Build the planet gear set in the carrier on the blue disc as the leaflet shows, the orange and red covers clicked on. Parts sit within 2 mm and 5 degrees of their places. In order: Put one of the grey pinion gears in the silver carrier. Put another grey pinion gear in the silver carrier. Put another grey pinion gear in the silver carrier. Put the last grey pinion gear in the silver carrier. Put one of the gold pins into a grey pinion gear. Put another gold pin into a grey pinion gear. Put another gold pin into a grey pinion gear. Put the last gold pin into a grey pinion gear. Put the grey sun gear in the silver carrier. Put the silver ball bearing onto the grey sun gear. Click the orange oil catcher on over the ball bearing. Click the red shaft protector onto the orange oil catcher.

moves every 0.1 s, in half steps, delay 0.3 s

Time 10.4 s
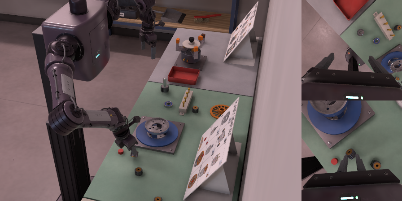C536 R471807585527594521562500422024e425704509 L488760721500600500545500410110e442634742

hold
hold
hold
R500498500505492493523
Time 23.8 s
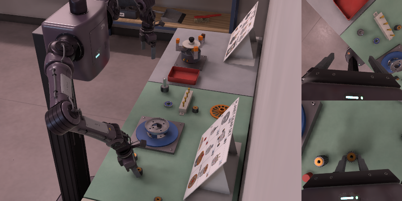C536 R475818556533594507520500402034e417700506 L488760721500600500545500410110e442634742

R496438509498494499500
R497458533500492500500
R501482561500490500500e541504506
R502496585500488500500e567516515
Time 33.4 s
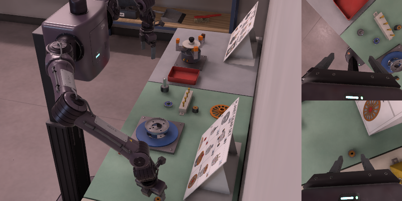C536 R496805512519594528583500444056e424691506 L488760721500600500545500410110e442634742

hold
hold
hold
R501514503
R504530506
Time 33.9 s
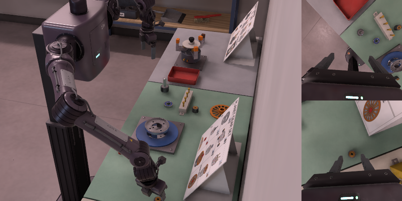C536 R496805513519594528583500444056e424691506 L488760721500600500545500410110e442634742

R503544508
R502548505
R497542501
R497528501
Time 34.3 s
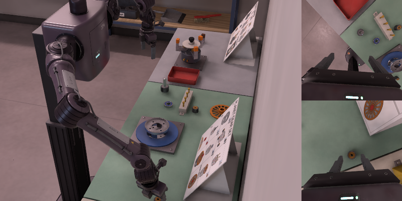C536 R497811514519594528583500444056e428695508 L488760721500600500545500410110e442634742

R497514501
hold
hold
R497498501500498500468
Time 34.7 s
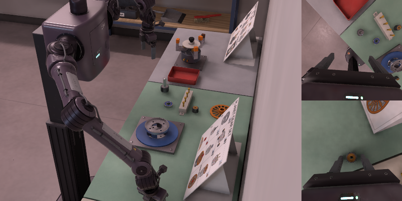C536 R497818514519594528583500444056e430699509 L488760721500600500545500410110e442634742

hold
R500498500500500500500
hold
R497498501
hold
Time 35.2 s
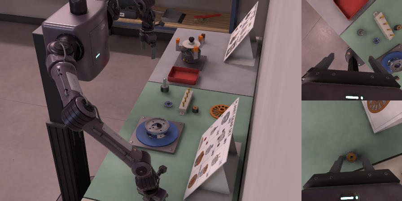C536 R497818514519594529583500445055e430699510 L488760721500600500545500410110e442634742

hold
hold
hold
hold
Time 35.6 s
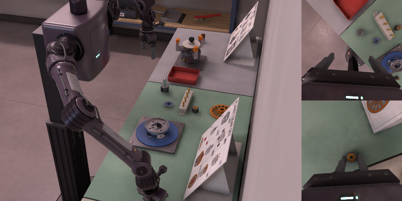C536 R497818514519594529583500445034e430699510 L488760721500600500545500410110e442634742

hold
R498478504
R500458511500496500500e497472492
R503456534500488500500e504470495
R507468563500480500500
R510480586500470500500
R513488600500464500500
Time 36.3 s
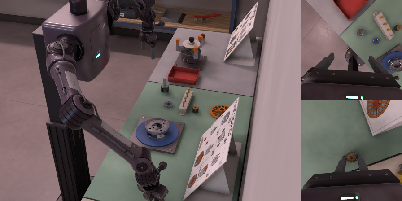C536 R497812517518594529585500448034e429694508 L488760721500600500545500410110e442634742

R513492607500462500500
R514490607500464500500
R513490607502464501500
R511490606502462501500
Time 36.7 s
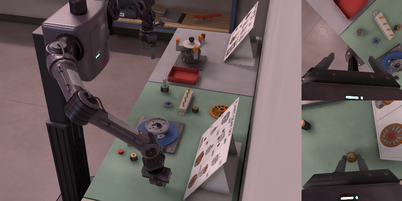C536 R500809538510594532596500471034e437692511 L488760721500600500545500410110e442634742

R511492606501462498500
R513492607501462498500
R513490605500462500500
R514490603500464500500
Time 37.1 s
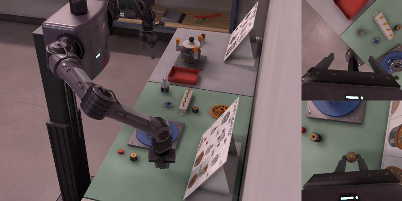C536 R503808562500594534600500500034e449693518 L488760721500600500545500410110e442634742

R511490604500464500500
R510492601500464500500
R509498588501468498500
R507508572501474498500
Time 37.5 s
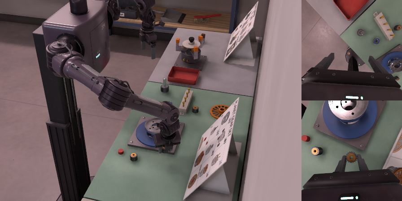C536 R507806585490594533596500528034e463693532 L488760721500600500545500410110e442634742

R502522544500484500500
R498530521500494500500
R495520507
hold
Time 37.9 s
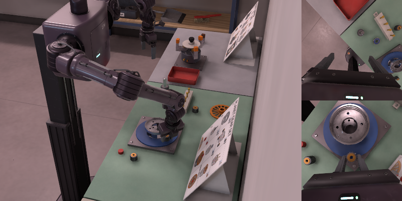C536 R509809601484594530589500546034e471695546 L488760721500600500545500410110e442634742

hold
hold
hold
hold
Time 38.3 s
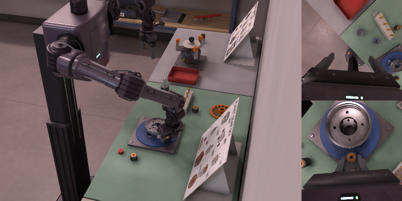C536 R508811602484594530588500547034e471697547 L488760721500600500545500410110e442634742

R496504505
R491508511
R487506516500498500500
R486500518
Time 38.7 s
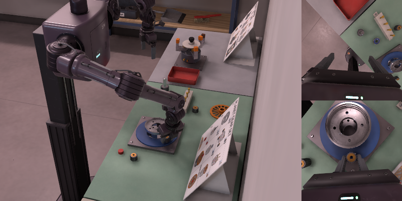C536 R508812603484594530588500547034e471698548 L488760721500600500545500410110e442634742

R485498520
R485500520500500500510
R491500511500500500508
hold
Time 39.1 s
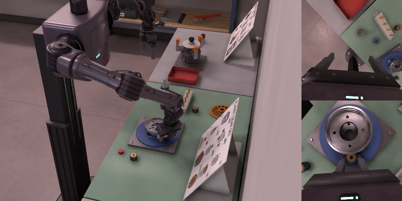C536 R506813607484594530588500548034e472698549 L488760721500600500545500410110e442634742

hold
hold
hold
hold
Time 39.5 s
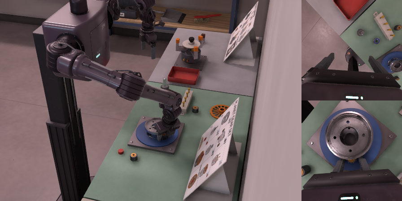C536 R505813609483594530588500548042e472699550 L488760721500600500545500410110e442634742

hold
hold
hold
R497498497
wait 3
R503498486
R510498476
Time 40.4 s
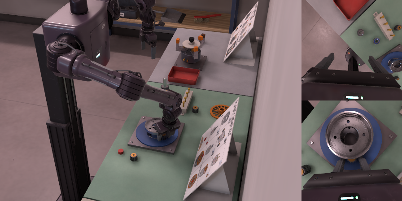C536 R505813608484594530588500548042e472699549 L488760721500600500545500410110e442634742

R512498470
R511498474
R504498484
hold
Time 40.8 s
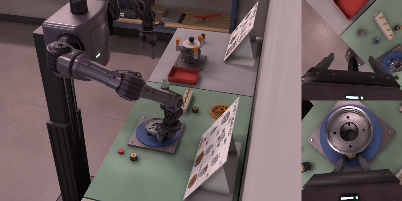C536 R507813604484594530588500547042e472698548 L488760721500600500545500410110e442634742

hold
R498500499500500500460
R498500499500500500460
R496500498500500500460
R496498498
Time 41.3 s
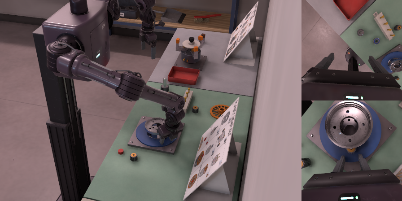C536 R508813603484594530588500548042e472698548 L488760721500600500545500410110e442634742

R496498498501500498466
hold
hold
hold
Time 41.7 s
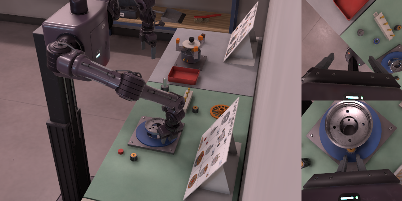C536 R508813603484594530588500548005e471698548 L488760721500600500545500410110e442634742

R497498501
R493498508
R489498517
R485500522
R485500522
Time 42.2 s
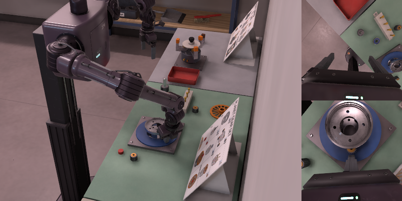C536 R508813603484594530588500548000e471698548 L488760721500600500545500410110e442634742

R490498513
hold
hold
hold
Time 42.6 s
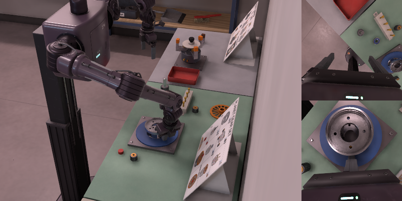C536 R506813607484594530588500548000e472698549 L488760721500600500545500410110e442634742

R503480486
R508460475500502500540
R508444471500506500540
R501440466498512499540
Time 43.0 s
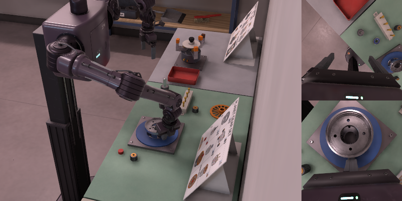C536 R506811607484594530588500548000e472697548 L488760721500600500545500410110e442634742

R489454448494528498540
R477472430491546496540
R470482414488558497540
R469484407487564499528
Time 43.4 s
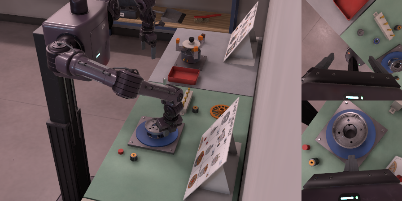C536 R507800598489595530593500537013e467690538 L488760721500600500545500410110e442634742

R465484406487566501500e439484438
R464484408486564503500
R464484408486564503500
R463484405485566505500
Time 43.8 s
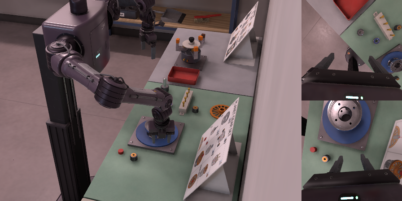C536 R500796579502597522599500490056e453686521 L488760721500600500545500410110e442634742

R461484406486566507500
R461484406488564508500
R462484409490562509500
R465486417491558511500
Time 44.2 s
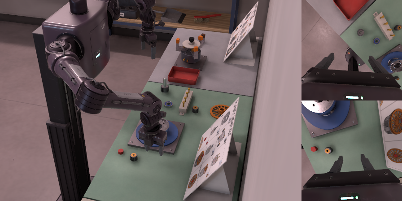C536 R492793558506599509582500443056e439684511 L488760721500600500545500410110e442634742

R471488434494546510500
R480490455495532507500
R488494478497518503500
R496498494
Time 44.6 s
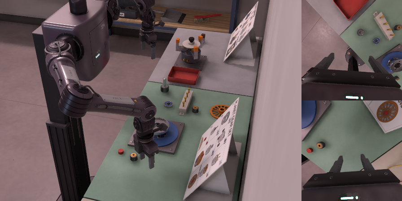C536 R485790540501600501551500414056e428683507 L488760721500600500545500410110e442634742

hold
hold
hold
hold
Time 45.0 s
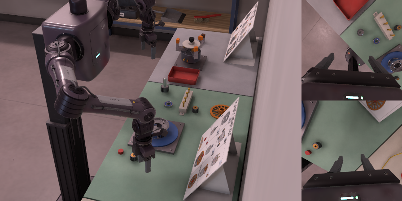C536 R484789537500600500544500410056e427683507 L488760721500600500545500410110e442634742

hold
R497500501
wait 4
L503502499499502497500
L512506498499506497500
L523510496498510495500e513526521
L535516495497514492500e515538528
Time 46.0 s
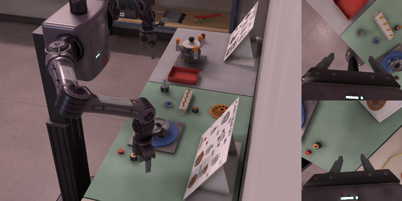C536 R484789537500600500544500410056e427683507 L488760721500600500544500410110e442634742

L542522491495516491500e520544530
L548526487496520490500e527552530
L556530484496522488500e530562532
L562532480496524488500e535570531
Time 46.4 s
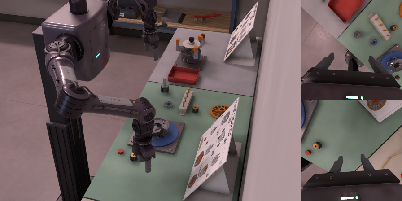C536 R484789537500600500544500410056e427683507 L494763720504600498536496407110e445641747

L565536473497528486500e538576529
L567540467498530484500e540580523
L568542461497530486500e545588516
L569542453499530487500e547592511
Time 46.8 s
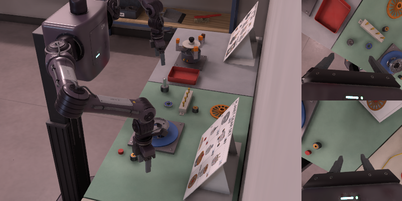C536 R484789537500600500544500410056e427683507 L508770716512599493519491402110e452656754

L567544447502530486500e551594502
L565542440502530486500e551592493
L559540435501530487500
L551538432503530488500
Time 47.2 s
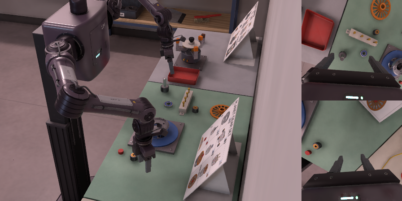C536 R484789537500600500544500410056e427683507 L523780706520597488494489401110e463675756

L547534433503530488500
L541530432505528489500e544568466
L534526434504524491500e543558464
Re507494503 L528522436503522493500
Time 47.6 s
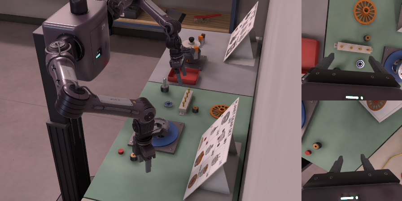C536 R484789537500600500544500410056e427683507 L537790692525595484470492405110e473694752

L521518444505520493500
L517512453504516495500
L511510463502512496500
L506506474502510496500
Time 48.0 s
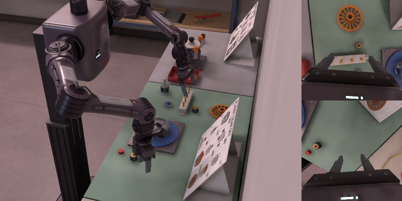C536 R484789537500600500544500410056e427682507 L544796678527594482453497412110e481705744

L502502486
hold
hold
hold
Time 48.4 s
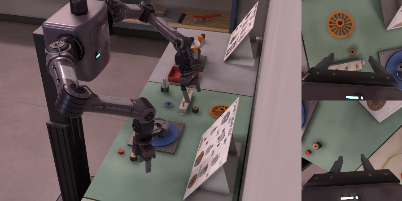C536 R484789537500600500544500410056e427682507 L547798670528594481445500417110e484709740

L501522498500500500460
L506550496500500500460
L504570495500500500460
L503576497501500498460
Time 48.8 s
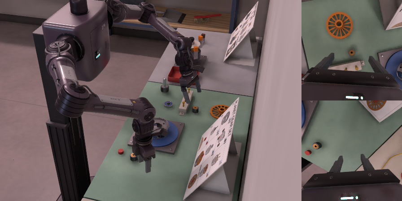C536 R484789537500600500544500410056e427682507 L548800670528594481445500417110e484710740

L501564498501500498463
L500546500
L497522501
hold
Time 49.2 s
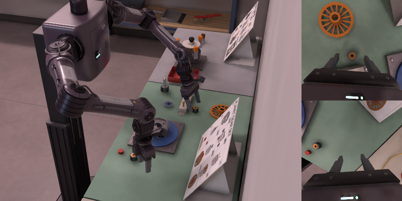C536 R484789537500600500544500410056e427682507 L549816669528594482445500417057e485717735

hold
L498498499498500499468
hold
L499498502500500500500
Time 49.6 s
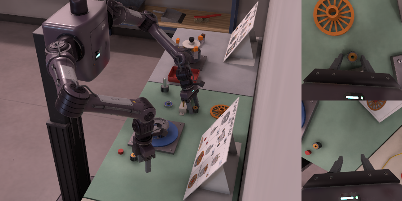C536 R484789537500600500544500410056e427682507 L549818669529594482445500417056e485718734

hold
L498498499
hold
hold
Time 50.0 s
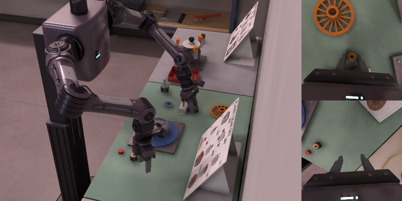C536 R484789537500600500544500410056e427682507 L549818669529594481445500417034e485718734

hold
hold
L496496498
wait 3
L497474501
L498448499500502500500
